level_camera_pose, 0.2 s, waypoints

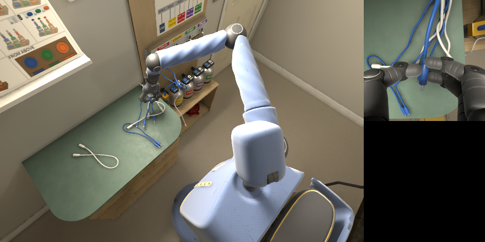R -166 1026 715, -16 99 1, 86 13 50, 5, tips 0 -15 158, 15 10 161, -15 15 161. Base. Camera 1950, 4 88 48, 100 -5 0
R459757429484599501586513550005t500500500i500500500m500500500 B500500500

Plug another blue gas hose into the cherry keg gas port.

R464764424492600500580506559000t500512494i500488493m500489494
